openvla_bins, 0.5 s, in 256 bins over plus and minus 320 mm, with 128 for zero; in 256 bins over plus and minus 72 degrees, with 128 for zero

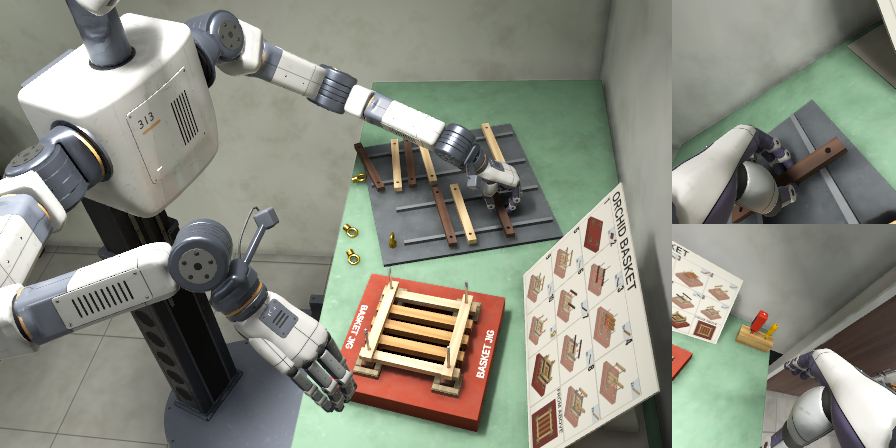R -35 191 913, 12 70 70, 86 28 -43, 96, tips 15 -12 123, 21 106 124, 4 106 125, -13 107 122, -28 104 102. L 386 -40 1631, 13 71 70, -99 16 2, 15, tips 15 -31 125, 24 -62 126, 6 -61 125, -10 -40 66, -21 -39 59. Base. Camera 1198, -12 -70 -70

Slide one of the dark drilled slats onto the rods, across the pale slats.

128 128 128 128 128 128 255 128 128 128 128 128 128 128 128 128 128 128 128 128 128 128 122 115 107 130 138 138 1 128 125 126 128 131 127 128 130 127 128 128 127 128 128 127 128 128 128
